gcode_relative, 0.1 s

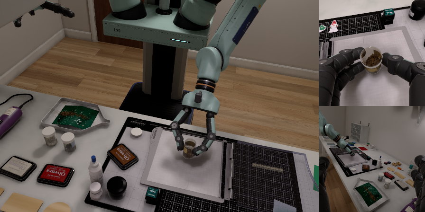R 539 -302 304, 60 79 -7, 80 -60 11, 152, tips 0 -92 177, 15 90 178, -15 90 178. L 776 281 74, 73 -5 -69, -9 -100 -3, 27, tips 0 27 176, 15 -21 178, -15 -24 178. Camera 1329 292 690, -75 -15 -65, -25 97 5

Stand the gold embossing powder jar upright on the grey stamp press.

T2 G91 G1 X0.0 Y0.0 Z-6.0 A0.0 B0.0 C0.0 S12.4
